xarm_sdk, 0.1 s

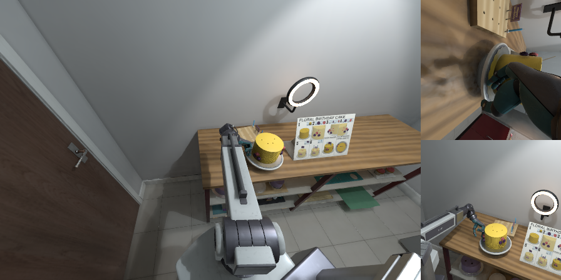R 423 -347 931, -69 1 -72, 19 -96 -20, 36, tips 15 22 122, 24 73 123, 7 73 123, -9 31 78, -18 32 70. Base. Camera 25 132 1655, 62 -33 -71, -47 -88 0
arm.set_servo_cartesian([422.8, -347.1, 931.3, -164.6, 41.3, 21.7])
arm.set_gripper_position(325)
arm.move_thumb(14.9, 22.5, 122.2)
arm.move_index(23.7, 73.2, 123.1)
arm.move_middle(6.7, 73.0, 122.8)
arm.move_ring(-8.5, 31.5, 78.0)
arm.move_little(-17.9, 32.4, 69.8)
base.move(0.0, 0.0, 0.0)

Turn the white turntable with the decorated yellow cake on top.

arm.set_servo_cartesian([422.3, -348.4, 929.5, -164.5, 42.0, 21.7])
arm.move_thumb(15.0, 22.5, 122.2)
arm.move_middle(6.7, 73.1, 122.8)
arm.move_ring(-8.5, 31.3, 77.4)
arm.move_little(-17.6, 32.7, 70.5)
base.move(0.1, -0.1, 0.0)
